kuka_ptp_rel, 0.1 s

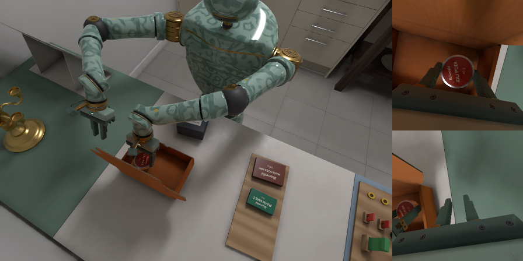R joints 119 50 -97 97 103 -84 71, 655 -268 128, 47 3 -88, 5 -100 -1, 26. L joints 120 -14 -115 54 120 -80 92, 648 -91 65, 37 1 -93, 3 -100 0, 69. Torso joints 181. Base. Camera 792 211 803, -42 -21 -88, -47 88 1

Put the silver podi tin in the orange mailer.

R: PTP_REL {A1 0.04, A2 0.02, A3 0.00, A4 0.08, A5 0.00, A6 -0.03, A7 0.06}
L: PTP_REL {A1 -1.09, A2 -0.10, A3 -0.43, A4 -0.11, A5 -1.14, A6 0.89, A7 0.12}
L: GRIP(65.2)
